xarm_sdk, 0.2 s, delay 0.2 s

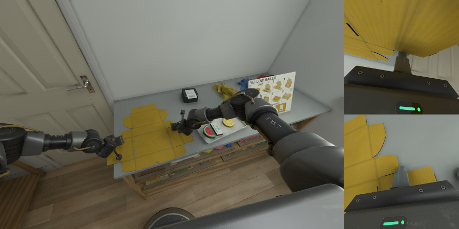R 658 -150 838, 69 7 -72, 4 -100 -6, 0. L 612 250 836, 68 7 -73, -17 98 -6, 0. Base. Head -11 46. Camera 129 -15 1513, 68 -13 -72, -19 -98 0
right.set_servo_cartesian([657.5, -150.0, 837.7, -175.3, -43.4, -0.9])
right.set_gripper_position(0)
left.set_servo_cartesian([612.0, 249.6, 836.0, -175.5, 43.0, -167.2])
left.set_gripper_position(0)
base.move(0.0, 0.0, 0.0)
head.move(-11.2, 46.2)

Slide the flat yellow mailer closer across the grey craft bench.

right.set_servo_cartesian([621.1, -155.4, 834.5, -175.6, -42.7, -0.2])
left.set_servo_cartesian([574.6, 245.0, 834.8, -175.4, 42.9, -166.7])
base.move(0.1, 0.0, 0.0)
